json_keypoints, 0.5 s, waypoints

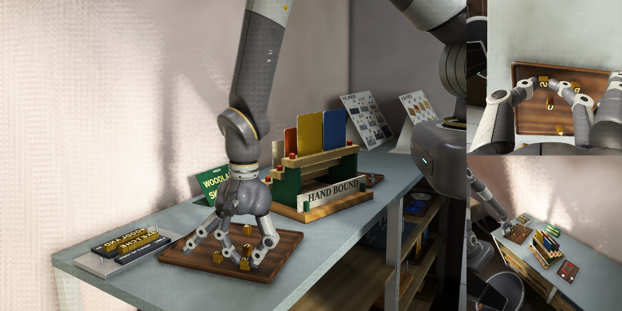R 490 22 916, 4 0 -100, 99 -12 4, 15, tips 0 -21 175, 30 120 161, 0 17 178, -30 121 160. Base. Camera 293 763 1297, 27 -94 -21, -96 -26 -5
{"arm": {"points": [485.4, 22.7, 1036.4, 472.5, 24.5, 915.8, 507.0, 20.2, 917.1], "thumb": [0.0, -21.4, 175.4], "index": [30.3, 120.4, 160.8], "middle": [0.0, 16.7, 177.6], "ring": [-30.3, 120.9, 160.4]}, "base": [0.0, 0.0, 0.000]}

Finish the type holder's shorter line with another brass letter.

{"arm": {"points": [510.0, 24.9, 1080.9, 505.5, 25.4, 960.6, 525.3, 22.6, 961.5], "thumb": [0.0, -12.4, 171.9], "index": [30.3, 105.2, 171.5], "middle": [0.0, 3.0, 172.2], "ring": [-30.3, 105.5, 170.9]}}
